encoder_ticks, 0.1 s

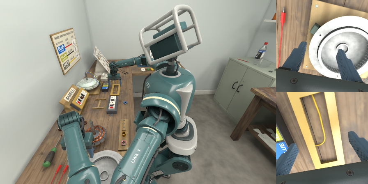R joints 89 51 -100 71 -87 80 -90, 545 -380 55, 0 0 -100, -94 -34 1, 98. L joints 106 85 -101 126 -86 94 -29, 333 356 141, -1 1 -100, -94 -34 0, 59. Torso joints 328. Base. Camera 11 587 675, 25 -80 -54, -96 -29 0
3058,2629,916,2850,1054,2961,1020,98,3255,3016,897,3483,1068,3113,1719,59,328,0,0,2048

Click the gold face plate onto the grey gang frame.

3025,2616,910,2828,1044,2928,1014,98,3255,3016,897,3484,1068,3113,1719,59,328,0,0,2048
